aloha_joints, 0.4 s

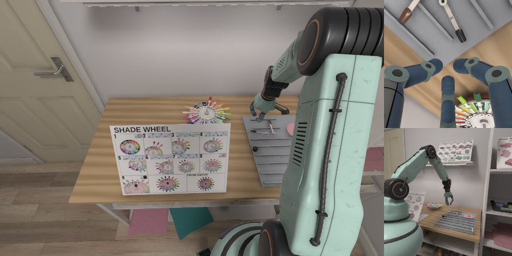R joints 31 37 98 3 30 -123, 481 -299 117, 15 -11 -98, 1 99 -11, 16, tips 0 -16 147, 14 8 146, -14 8 147. Torso joints 314. Base. Camera 41 186 741, 59 -20 -78, -33 -95 0
[0.542, 0.644, 1.717, 0.046, 0.525, -2.142, 0.11, 0.000, -0.016, 0.147, 0.014, 0.008, 0.146, -0.014, 0.008, 0.147, 0.314, 0.000, 0.000, 0.000]

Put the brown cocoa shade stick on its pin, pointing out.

[0.692, 0.757, 1.678, 0.134, 0.430, -2.137, 0.12, 0.000, -0.016, 0.147, 0.014, 0.008, 0.146, -0.013, 0.008, 0.147, 0.314, 0.000, 0.000, 0.000]
